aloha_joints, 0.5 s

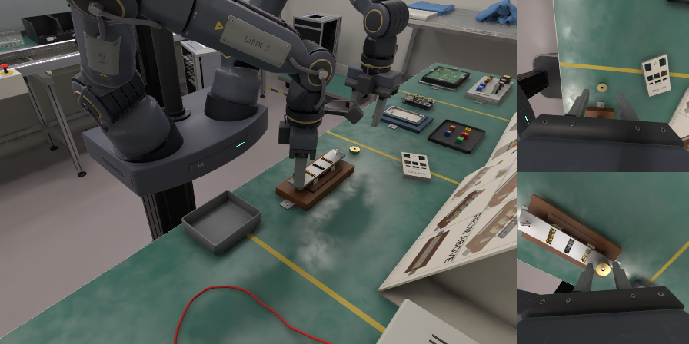R joints -4 45 34 99 -47 63 -155, 436 -23 63, 0 0 -100, 59 -81 0, 35. L joints -7 22 -6 105 -21 56 -77, 438 234 97, 0 0 -100, 100 0 0, 50. Torso joints 497. Base. Camera 741 -479 461, -55 60 -59, 74 68 0
[-0.116, 0.384, -0.109, 1.828, -0.373, 0.973, -1.342, 0.45, -0.063, 0.792, 0.598, 1.725, -0.813, 1.105, -2.706, 0.32, 0.497, 0.000, 0.000, 0.000]

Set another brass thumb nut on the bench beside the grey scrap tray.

[-0.116, 0.384, -0.109, 1.828, -0.373, 0.973, -1.342, 0.45, -0.216, 0.733, 0.374, 1.727, -0.656, 1.016, -1.739, 0.32, 0.497, 0.000, 0.000, 0.000]
